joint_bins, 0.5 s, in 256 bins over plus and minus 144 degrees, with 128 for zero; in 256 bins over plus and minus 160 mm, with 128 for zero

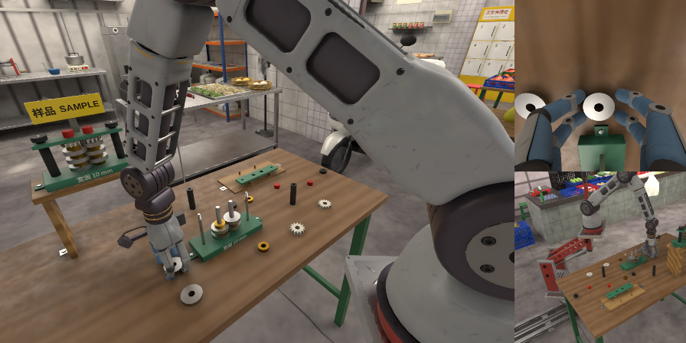R joints 23 48 109 -1 23 26, 741 -204 15, 0 -1 -100, 67 -74 0, 43, tips 19 -29 147, 18 30 146, -18 29 146, -18 -29 146. Torso joints 460. Base. Camera 501 223 516, 5 -87 -49, -100 -5 -2

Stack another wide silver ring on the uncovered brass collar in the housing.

128 128 128 128 128 128 42 128 134 127 128 120 127 128 119 126 128 137 126 128 128 128 128
